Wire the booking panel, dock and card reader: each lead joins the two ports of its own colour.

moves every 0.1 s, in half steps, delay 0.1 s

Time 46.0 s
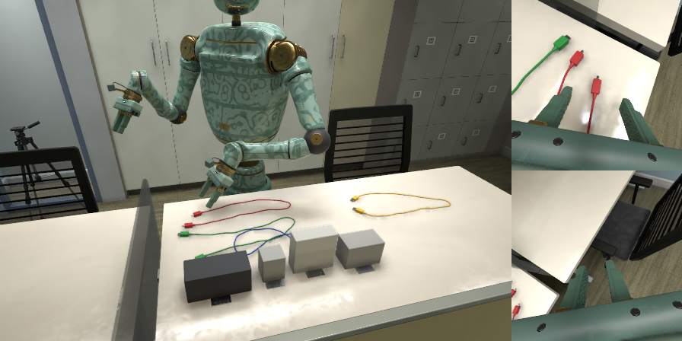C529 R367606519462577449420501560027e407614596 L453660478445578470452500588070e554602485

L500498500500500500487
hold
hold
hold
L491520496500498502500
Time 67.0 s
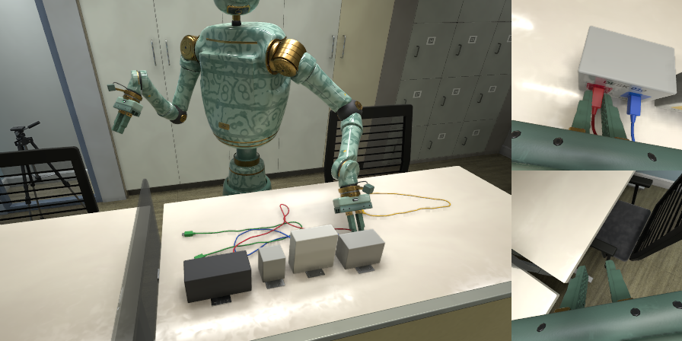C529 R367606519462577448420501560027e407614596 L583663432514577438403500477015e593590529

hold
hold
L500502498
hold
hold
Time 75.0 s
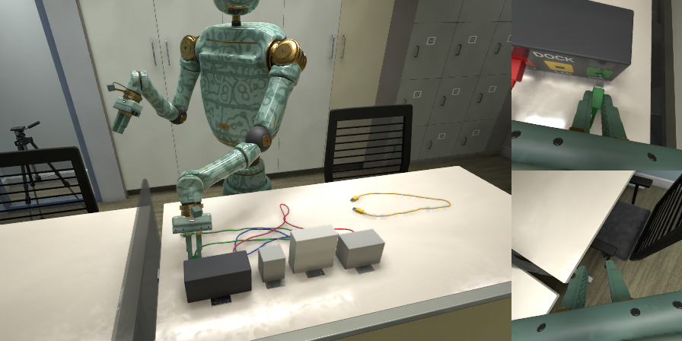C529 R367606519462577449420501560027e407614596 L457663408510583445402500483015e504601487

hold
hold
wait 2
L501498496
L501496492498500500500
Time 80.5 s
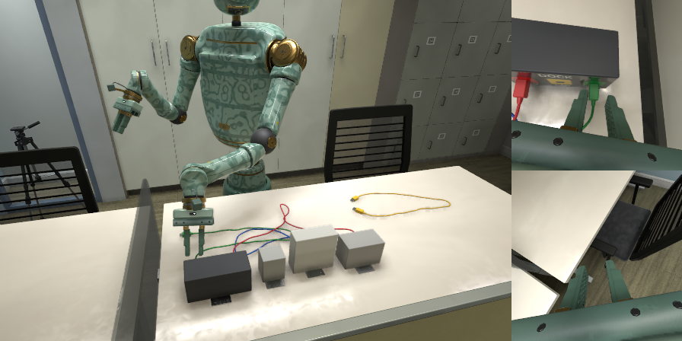C529 R367606519462577448420501560027e407614596 L457656406503582442400499494027e508603487

L494472533498538502500
L495478536498536500500
L495482540498536500500e553514508
L494486542498536502500
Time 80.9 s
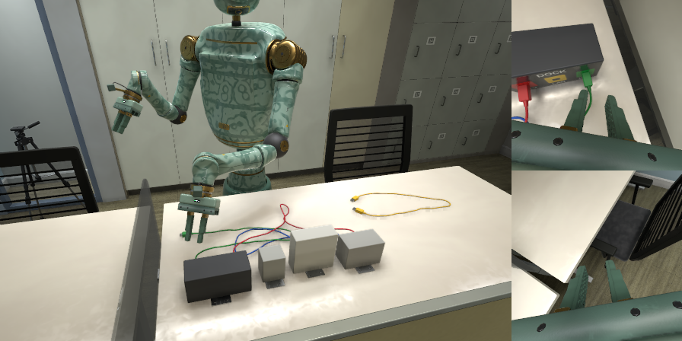C529 R367606519462577448420501560027e407614596 L456649415484581443403499526027e519609491

L496490542498536502500
L498492544500536502500
L497496546500538502500
L496500544498538502500
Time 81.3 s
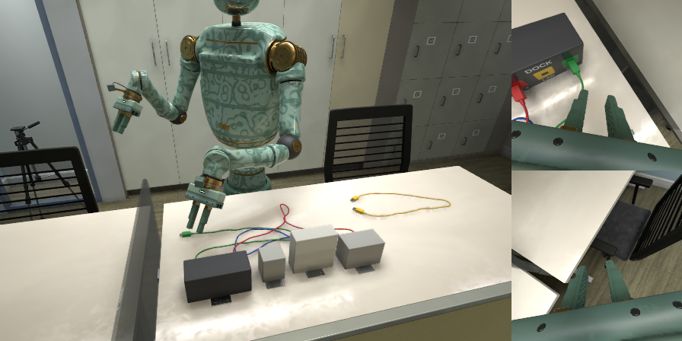C529 R367606519462577448420501560027e407614596 L455647424467580449414498552027e531611493

L496504544498536502500
L496508544500536502500
L496512544500536502500
L496516542498536502500
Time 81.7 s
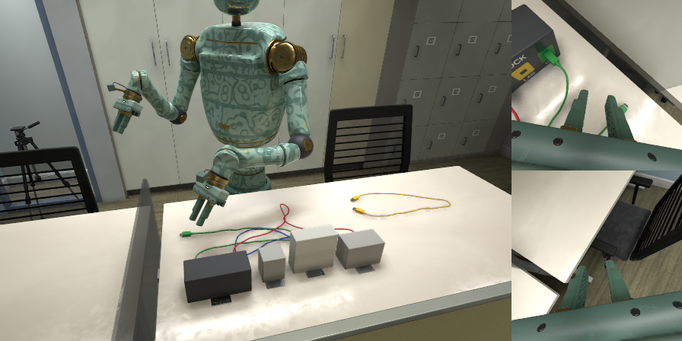C529 R367606519462577448420501560027e407614596 L454648433455579458430498571027e541610492

L494520542498536502500
L493524537500536502500
L492528533500536502500
L489530524498536502500
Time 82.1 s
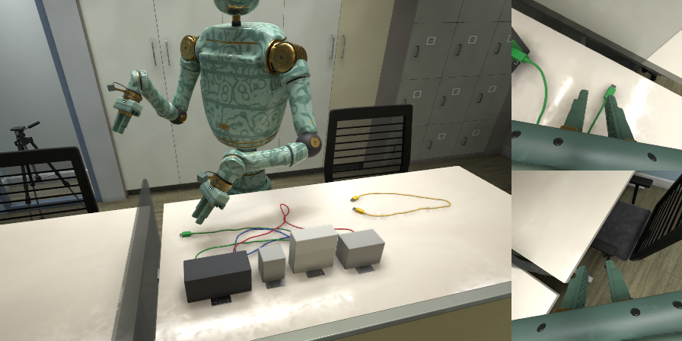C529 R367606519462577448420501560027e407614596 L452654443443577473455499589027e548608491

L488530518498536502500
L492522511498532502500
L495512505500526500500
L498504502500514500500
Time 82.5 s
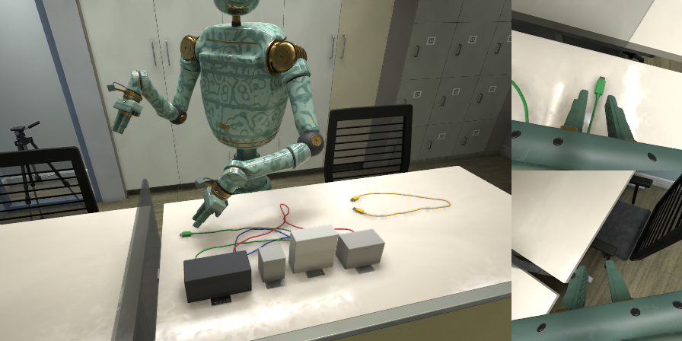C529 R367606519462577448420501560027e407614596 L450660447437577487479500598027e549605486

hold
hold
hold
hold
L487520506500500498500
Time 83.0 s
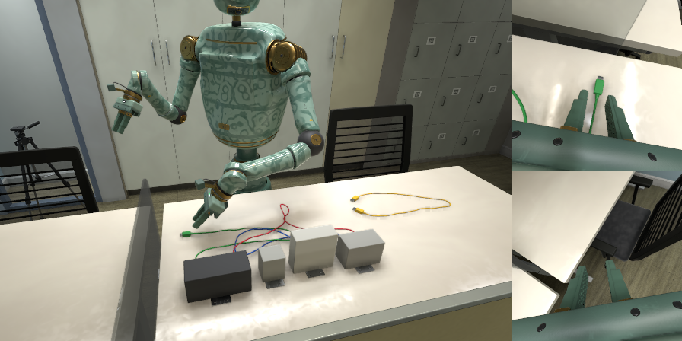C529 R367606519462577448420501560027e407614596 L450660447437576489483500599027e548603484

L474540509
L469544502500500498500
L468538496
L478528496
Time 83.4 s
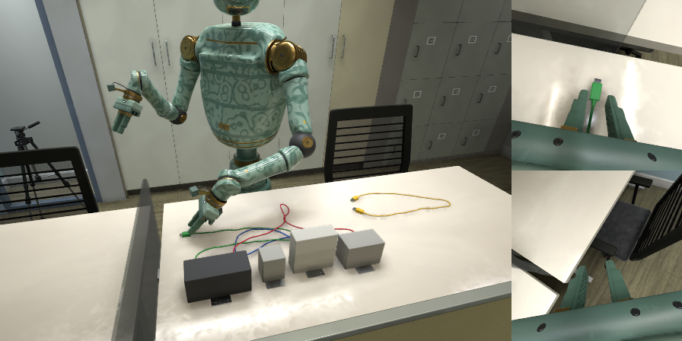C529 R367606519462577449420501560027e407614596 L444668447437577490483500599027e542606486

L488514498
hold
L500500500
hold
L500500500500500500474
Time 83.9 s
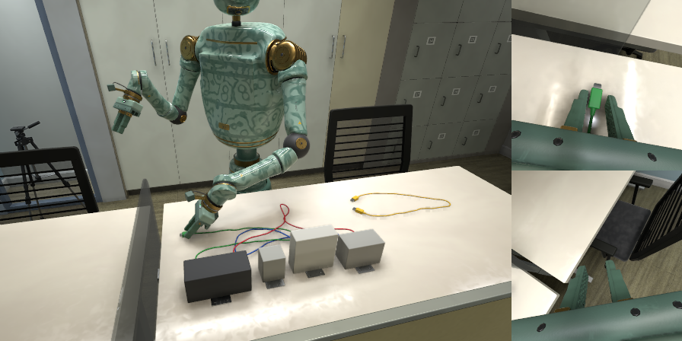C529 R367606519462577448420501560027e407614596 L442671447438577489483500599027e537607486

hold
hold
hold
L502498500
L502490500
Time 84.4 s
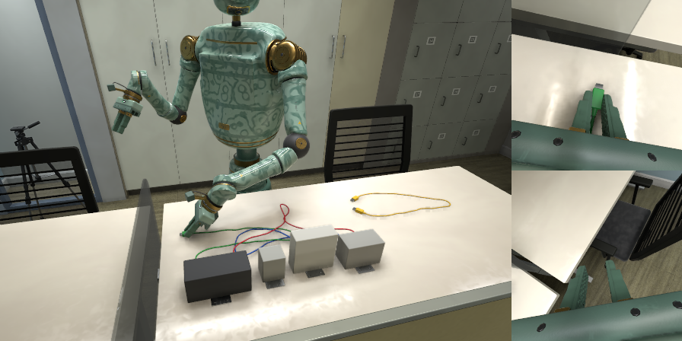C529 R367606519462577448420501560027e407614596 L442671447438577490483500599015e537607486

L504478499500498500500
L513462494500488500500
L524448490500476500500
L537448489500470500500
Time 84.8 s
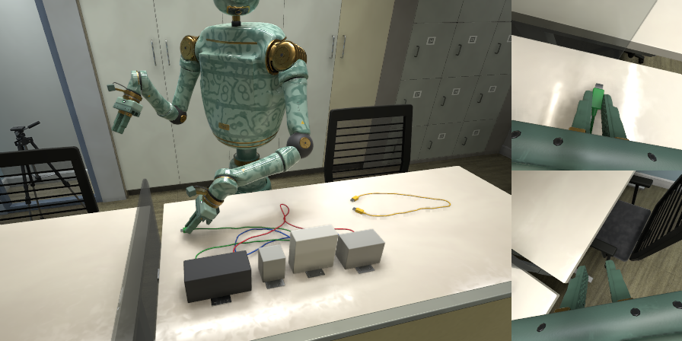C529 R367606519462577448420501560027e407614596 L444665446438577485477500597015e540606486

L545454486500466502500
L552460483498464502500
L556466482498464500500
L561472481500464500500
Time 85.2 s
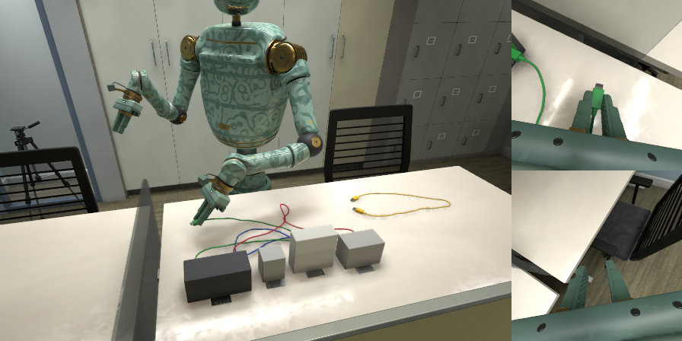C529 R367606519462577448420501560027e407614596 L453656443443577471455500589015e549607491

L563476479500464500500
L563480479500462500500
L563484479498462500500
L565488480498464500500
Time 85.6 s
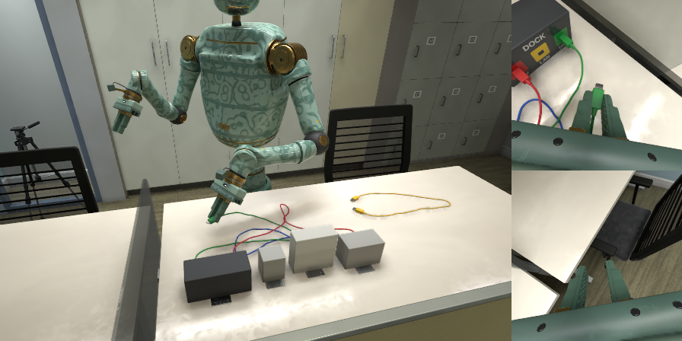C529 R367606519462577448420501560027e407614596 L466650439453577457432500573015e556609497

L567492478500464500500
L567496478500464500500
L566500476498464500500
L566506476498462500500
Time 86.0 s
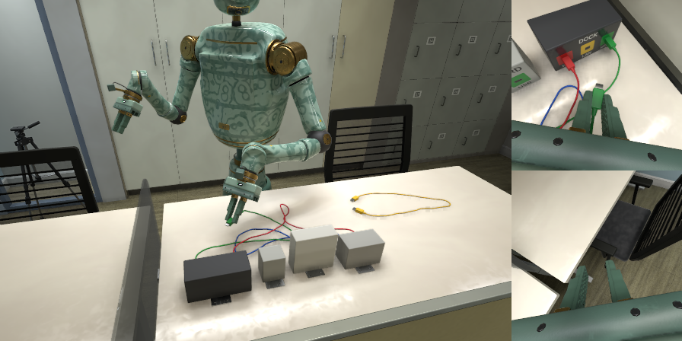C529 R367606519462577448420501560027e407614596 L481648434467576445414500552015e560610504

L566510476500462500500
L564518475500464500500
L560524473500464500500
L554530472498464500500
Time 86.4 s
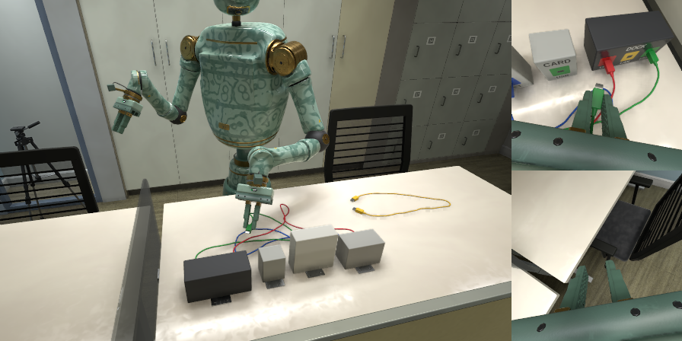C529 R367606519462577448420501560027e407614596 L497651427485576437403500522015e559612510

L548538472498464498500
L535540476500464500500
L524538480500464500500
L512530488500468500500
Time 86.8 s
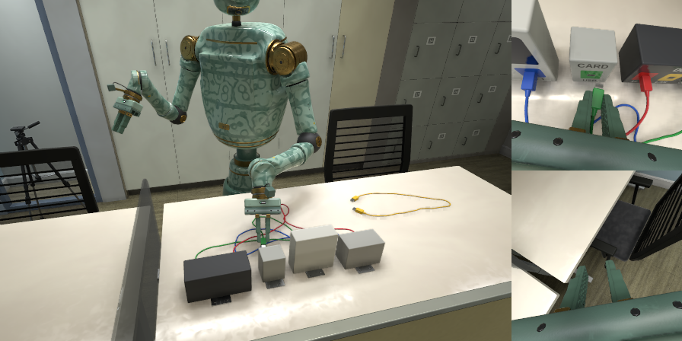C529 R367606519462577449420501560027e407614596 L507660421504576435400500494015e553615513

L505518493500474500500
L502508498500484500500
hold
hold
